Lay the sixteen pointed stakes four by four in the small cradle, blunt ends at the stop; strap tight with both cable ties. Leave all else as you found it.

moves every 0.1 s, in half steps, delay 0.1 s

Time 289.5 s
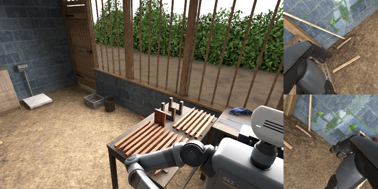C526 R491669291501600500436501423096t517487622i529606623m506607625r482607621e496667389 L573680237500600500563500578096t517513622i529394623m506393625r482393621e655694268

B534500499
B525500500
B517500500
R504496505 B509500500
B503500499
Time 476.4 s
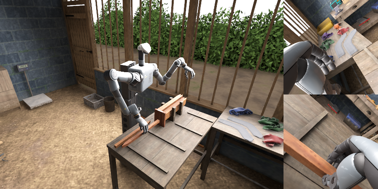C526 R510728533499600500576501436019t517530623i525565624m506565624r486565621e443607549 L641661690516598488422520560032t517477623i526429625m506429624r485428621e568690735

R590470430499500497500
R593458444498494499500
R594444471498486499500
R590430503498478499500
R582420529498472499500
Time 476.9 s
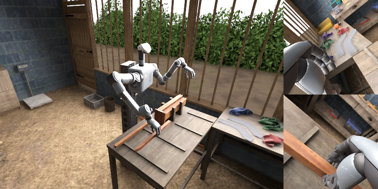C526 R535719517500600501580501440019t517530623i525565624m506565624r486565621e449611543 L641661690516598488422520560032t517477623i526429625m506429624r485428621e568690735

R576418541497468501500
R572428551497460501500
R571442562498452499500
R565462565498448499500
R556482567500446500500
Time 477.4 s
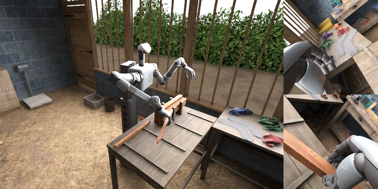C526 R556699529500600500596500471019t517530623i525565624m506565624r486565621e452610542 L641661690516598488422520560032t517477623i526429625m506429624r485428621e568690735

R552494566500446500500
R549498567500446500500
R549498567500444500500
R548500568500444500500
R550500570498446499500
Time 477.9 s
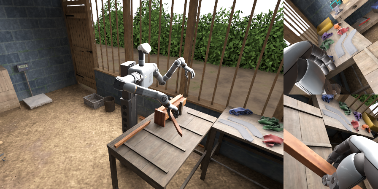C526 R570697547500600500598500522019t517530623i525565624m506565624r486565621e463618534 L641661690516598488422520560032t517477623i526429625m506429624r485428621e568690735

R549500567498446499500e571532480
R549498567500444500500e580532484
R548498568500444500500e582532490
R542498569500446500500
R536498568500446500500
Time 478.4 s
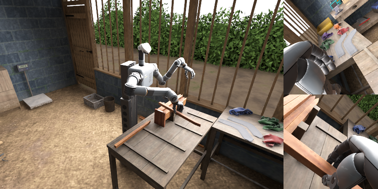C526 R583697566500600500573500568019t517530623i525565624m506565624r486565621e483628529 L641661690516598488422520560032t517477623i526429625m506429624r485428621e568690735

R526498568500446500500
R518500567500446500500
R515498568498446499500
R511498570500446500500
R511500570500444500500e574514526
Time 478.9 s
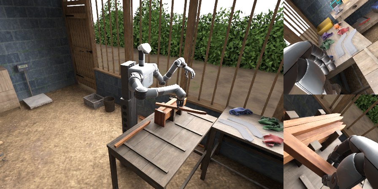C526 R590697585500600500530500596019t517530623i525565624m506565624r486565621e504636532 L641661690516598488422520560032t517477623i526429625m506429624r485428621e568690735

R511500570500444500500
R509498569500446500500
R509498569500446500500
R509498569500446500500
R509500569500446500500
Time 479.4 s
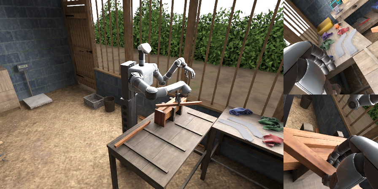C526 R593697604500600500477500597019t517530623i525565624m506565624r486565621e524641541 L641661690516598488422520560032t517477623i526429625m506429624r485428621e568690735

R508498570498446499500e571502562
R500498575498446499500e566494563
R489508574500450500500
R479524570500456500500
R481526550500468500500
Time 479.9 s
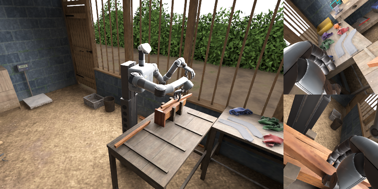C526 R594698623500600500432500573019t517530623i525565624m506565624r486565621e542642557 L641661690516598488422520560032t517477623i526429625m506429624r485428621e568691735

R490514522
hold
hold
hold
R499518502501498498500
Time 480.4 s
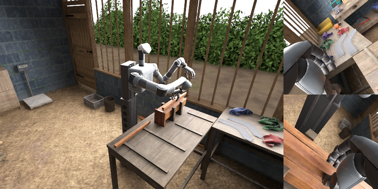C526 R592702630500600500422500563019t517530623i525565624m506565624r486565621e546645562 L641661690516598488422520560032t517477623i526429625m506429624r485428621e569690735

R499534502
R500526500
R501508498
R498500499
Rm500490496
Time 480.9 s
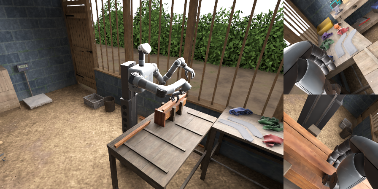C526 R592707630500600500422500562019t517530623i525565624m506565624r486565621e545647563 L641661690516598488422520560032t517477623i526429625m506429624r485428621e569690735

R499498502
R494500508
R488502514499498502500
R486508510
R489510505500500500500
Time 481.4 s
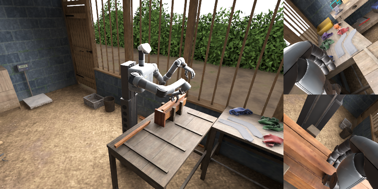C526 R590707632500600500422500562019t517530623i525565624m506565624r486565621e546648563 L641661690516598488422520560032t517477623i526429625m506429624r485428621e569690735

R492506502
hold
hold
R498500499t503525491i499484495m500493497r500496499
Rt501509498i500495499m500497499r500498500
R497500501506500506500t500499500i500501500m500501500r500501500
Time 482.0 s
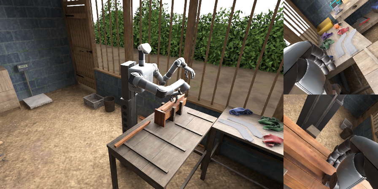C526 R589709632500600500422500562019t517530623i525565624m506565624r486565621e545649563 L641661690516598488422520560032t517477623i526429625m506429624r485428621e569690735

R497502501510500514500t500499500i500501500m500501500r500501500e503506509
R497506501515500520500t500499500i500502500m500502500r500502500
R499508502521500526500t500499500i500502500m500503500r500503500
R499510502525500531500t500496499i500504500m500504500r500505500
R500514500525500534500t500495500
